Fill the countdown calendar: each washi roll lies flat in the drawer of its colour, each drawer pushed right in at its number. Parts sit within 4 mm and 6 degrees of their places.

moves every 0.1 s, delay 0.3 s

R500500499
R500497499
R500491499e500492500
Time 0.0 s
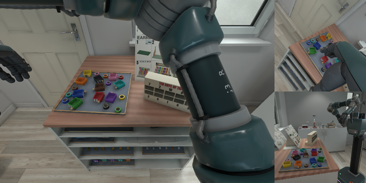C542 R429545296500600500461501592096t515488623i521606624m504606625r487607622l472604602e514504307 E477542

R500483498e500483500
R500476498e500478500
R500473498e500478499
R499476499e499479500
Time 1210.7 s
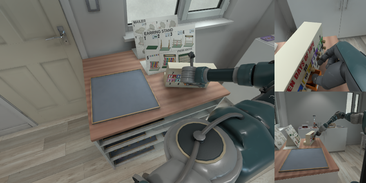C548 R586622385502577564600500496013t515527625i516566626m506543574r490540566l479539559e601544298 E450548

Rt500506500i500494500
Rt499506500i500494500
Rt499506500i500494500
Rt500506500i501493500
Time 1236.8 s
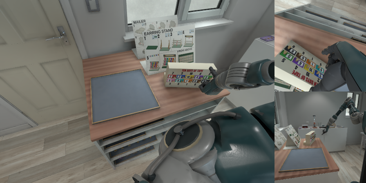C548 R589602360503530595499595470071t515488623i515604624m506544574r490540566l478539559e594503268 E450548

done
